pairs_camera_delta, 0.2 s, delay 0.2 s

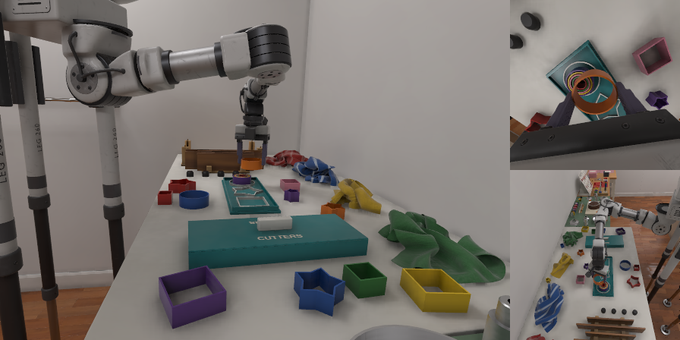R -11 -32 999, -3 98 21, 98 8 -21, 72. Base. Camera 272, 4 -98 -21

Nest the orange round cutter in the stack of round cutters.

position x=-33 y=+19 z=+14 rotation rx=+0.0 ry=-0.1 rz=+0.2 grip=-2
